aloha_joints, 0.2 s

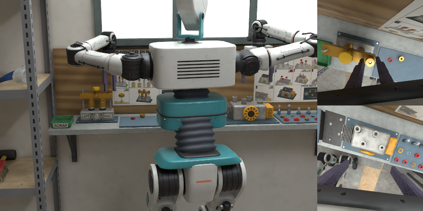R joints 13 100 7 122 -70 102 -147, 311 -402 221, 0 0 -100, 0 -100 0, 128. L joints 96 47 -86 82 -87 99 -129, 527 296 164, 0 0 -100, 26 -97 0, 34. Torso joints 327. Base. Camera -1679 457 631, 95 -18 -25, -19 -98 -1
[1.669, 0.816, -1.494, 1.433, -1.521, 1.728, -2.254, 0.27, 0.229, 1.751, 0.127, 2.123, -1.227, 1.775, -2.563, 1.00, 0.327, 0.000, 0.000, 0.000]

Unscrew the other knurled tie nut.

[1.659, 0.814, -1.479, 1.432, -1.529, 1.736, -2.698, 0.17, 0.228, 1.751, 0.127, 2.123, -1.227, 1.775, -2.563, 1.00, 0.327, 0.000, 0.000, 0.000]
